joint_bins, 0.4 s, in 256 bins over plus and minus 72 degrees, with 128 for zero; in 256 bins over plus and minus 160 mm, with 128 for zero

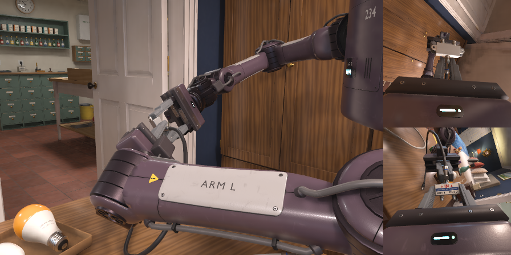R joints 78 60 -98 113 -6 13 -173, 534 -17 161, 34 90 -29, 49 9 86, 54. L joints 39 34 -45 75 -51 64 -28, 523 20 163, -11 -94 32, 60 19 78, 11. Torso joints 645. Base. Camera 402 631 294, 11 -97 -20, -99 -11 1

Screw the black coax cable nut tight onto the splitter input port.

128 128 128 128 128 128 128 93 167 136 89 128 125 127 103 18 128 128 128 128
